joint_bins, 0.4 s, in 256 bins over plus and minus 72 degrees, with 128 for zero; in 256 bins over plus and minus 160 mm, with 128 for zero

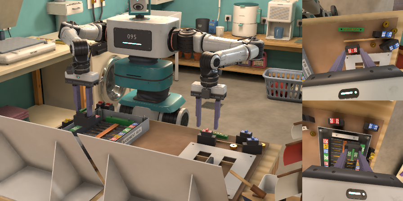R joints 101 -4 -103 47 -73 87 -131, 564 17 140, 0 1 -100, 1 -100 -1, 41. L joints 80 88 -79 108 -90 92 -155, 370 465 98, 0 0 -100, -8 100 0, 58. Torso joints 347. Base. Camera 1817 979 749, -83 -44 -34, -46 89 -1

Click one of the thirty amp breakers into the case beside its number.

122 128 125 130 125 122 129 63 128 128 128 128 128 128 128 116 128 128 128 128
